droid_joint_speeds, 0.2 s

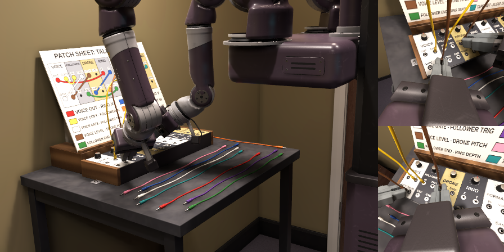R joints -32 65 34 83 2 -54 0, 489 69 70, 69 39 -61, 50 -87 0, 6. L joints 17 63 37 96 -39 -64 -13, 450 172 70, 68 -39 -62, -50 -87 0, 6. Torso joints 846. Base. Camera -342 953 409, 58 -78 -24, -80 -59 -3

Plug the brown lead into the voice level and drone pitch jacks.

[-0.01, -0.03, 0.03, 0.05, 0.01, -0.06, 0.00, 1.00, 0.04, -0.01, 0.03, 0.03, -0.02, -0.03, -0.04, 1.00, 0.000, 0.000, 0.000, 0.00]
